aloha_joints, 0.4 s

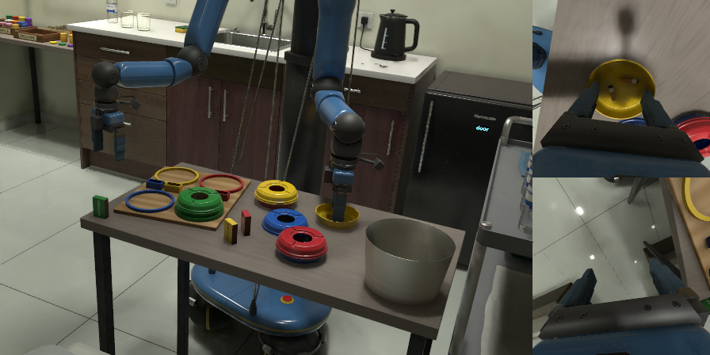R joints 0 17 79 0 -96 0, 539 -214 67, 0 0 -100, 0 100 0, 94. L joints 45 -9 103 0 -94 -100, 292 426 32, 0 0 -100, 82 57 0, 73. Torso joints 729. Base. Camera 1424 1099 653, -72 -58 -38, -65 76 7
[0.783, -0.160, 1.806, 0.003, -1.647, -1.753, 0.78, -0.003, 0.291, 1.378, 0.000, -1.670, 0.003, 1.00, 0.729, 0.000, 0.000, 0.000]

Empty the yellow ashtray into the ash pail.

[0.783, -0.161, 1.805, 0.003, -1.645, -1.752, 0.96, -0.003, 0.291, 1.378, 0.000, -1.670, 0.003, 1.00, 0.729, 0.000, 0.000, 0.000]
